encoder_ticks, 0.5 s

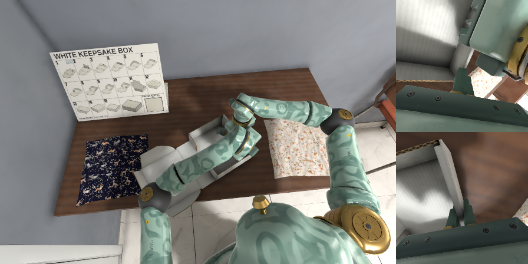R joints 106 46 -87 102 -128 112 15, 561 -222 24, 0 0 -100, 8 -100 0, 10. L joints 98 -11 -75 85 -140 94 79, 481 -220 77, 14 -47 -87, 23 -84 49, 0. Torso joints 140. Base. Camera 270 90 764, 45 -21 -87, -46 -89 -2
3257,2571,1063,3205,593,3318,2219,10,3166,1925,1198,3012,451,3115,2949,0,140,0,0,2048

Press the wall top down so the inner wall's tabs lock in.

3258,2570,1062,3205,590,3319,2221,8,3157,1911,1179,2988,447,3110,2945,0,139,0,0,2048
